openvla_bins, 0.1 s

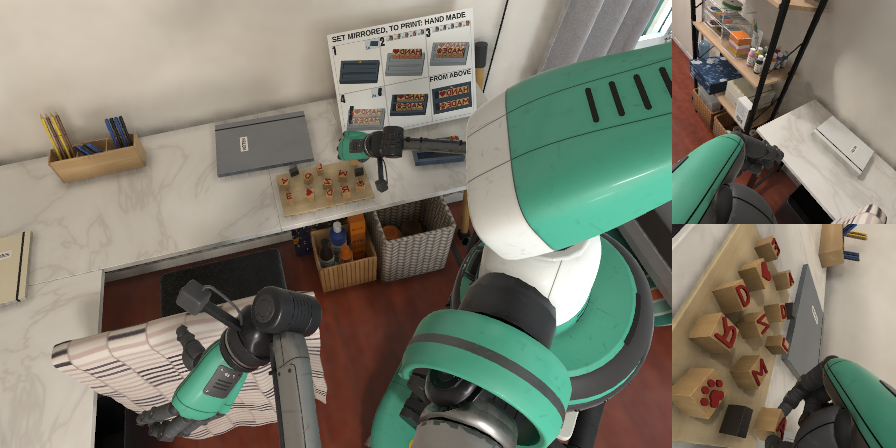R 51 -186 1271, 12 -2 99, -99 -7 12, 9, tips 15 31 124, 16 65 125, 7 44 70, -10 40 62, -21 40 56. L -226 202 612, -68 8 72, 27 -90 35, 96, tips 15 12 123, 21 -106 124, 4 -106 125, -13 -107 122, -28 -104 102. Base. Camera 981, -5 -58 -81

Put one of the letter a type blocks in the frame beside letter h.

140 120 123 129 138 142 0 128 128 128 128 128 128 128 128 128 128 128 127 128 128 128 128 128 128 128 128 128 255 128 128 128 128 128 128 128 128 128 128 128 128 128 128 128 128 128 128
